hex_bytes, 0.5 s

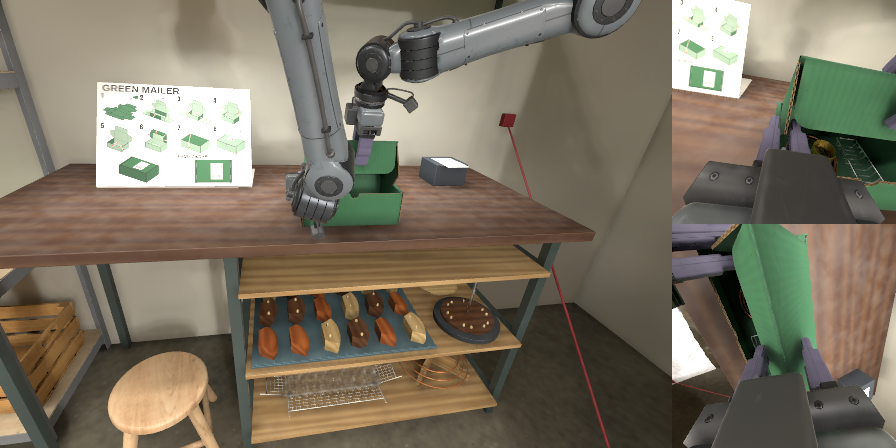R 66 173 760, -6 94 33, -15 -33 93, 47. L -56 229 718, -15 13 98, 99 1 15, 15. Base. Camera 336, 2 43 90, 100 -6 0

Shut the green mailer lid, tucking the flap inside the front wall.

8008008008008008008387C17DF6137E47E980DD2E800800800
